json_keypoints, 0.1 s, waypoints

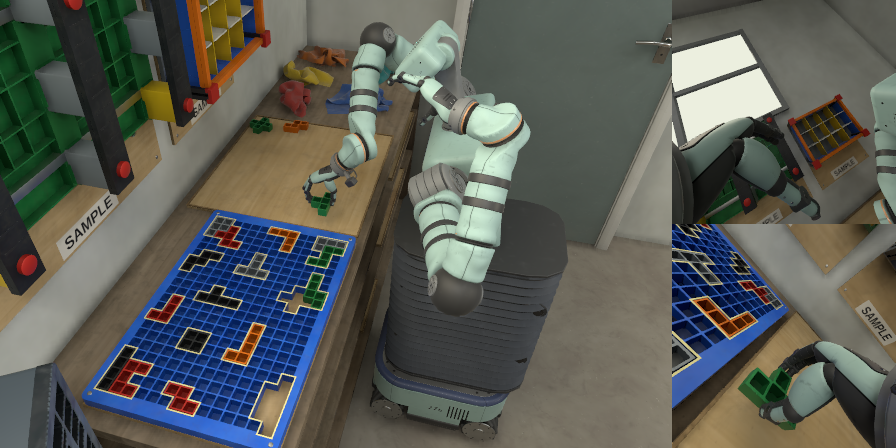R 415 121 79, 0 0 -100, 100 -1 0, 45, tips 12 10 105, 18 67 106, 4 68 106. L 196 266 475, 66 -48 -58, -63 7 -77, 81, tips 13 10 103, 18 -89 104, 3 -90 105. Base. Camera 101 1198 954, 19 -74 -65, -97 -26 2
{"right": {"points": [415.7, 121.3, 198.6, 382.5, 121.8, 78.8, 447.9, 121.0, 78.5], "thumb": [12.3, 9.8, 104.7], "index": [17.9, 67.4, 105.5], "middle": [3.7, 68.2, 105.5]}, "left": {"points": [117.5, 324.2, 544.0, 164.4, 269.6, 435.6, 227.8, 262.3, 513.4], "thumb": [12.7, 10.3, 103.3], "index": [17.8, -89.0, 104.3], "middle": [3.4, -89.5, 105.2]}, "base": [0.0, 0.0, 0.000]}

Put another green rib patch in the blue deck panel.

{"right": {"points": [415.6, 121.1, 198.5, 389.5, 121.6, 78.6, 440.7, 120.9, 78.4], "thumb": [13.6, 26.7, 102.4], "index": [17.4, 56.3, 104.2], "middle": [3.2, 61.4, 104.3]}, "left": {"points": [117.6, 323.3, 544.3, 164.6, 268.9, 435.8, 227.9, 261.5, 513.6]}, "base": [-3.9, 26.4, 0.000]}
